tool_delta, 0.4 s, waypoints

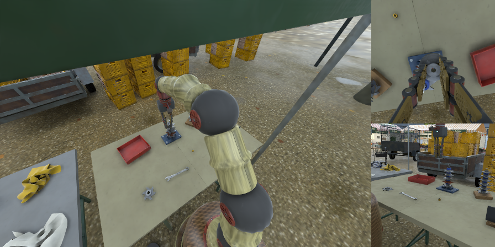R -113 587 585, -1 100 1, -91 0 -42, 23. Base. Camera 856, 0 71 70, 100 0 0

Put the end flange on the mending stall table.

R587535563500501500477 B500500500
